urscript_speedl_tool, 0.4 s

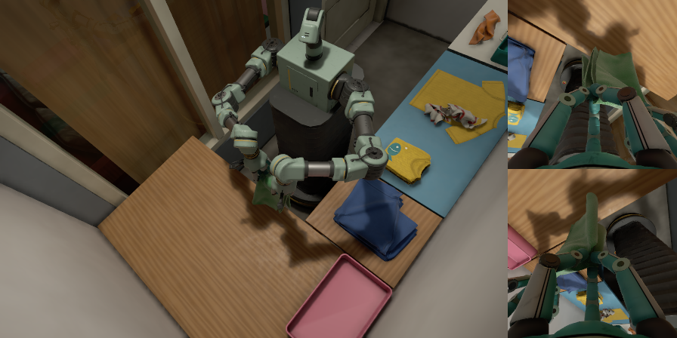R -152 1127 559, 9 99 -8, 22 6 97, 8, tips 0 -15 146, 3 2 146, -14 8 145. L -65 1127 472, -9 99 8, -95 -6 -32, 6, tips 0 4 143, -5 -4 145, -21 -8 142. Base. Camera 2204, -14 88 45, 99 16 0

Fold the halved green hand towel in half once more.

speedl(in_tool([0.002, -0.001, 0.001, 0.00, 0.00, 0.00]), a=5) # right
rq_move(212) # right
set_thumb([0.000, 0.000, 0.000]) # right
set_index([0.000, 0.000, 0.000]) # right
set_middle([0.000, 0.000, 0.000]) # right
speedl(in_tool([0.000, 0.002, 0.001, 0.00, 0.00, 0.00]), a=5) # left
rq_move(218) # left
set_thumb([0.000, 0.000, 0.000]) # left
set_index([0.000, 0.000, 0.000]) # left
set_middle([0.000, 0.000, 0.000]) # left
set_base([-0.147, 0.001, -0.001])
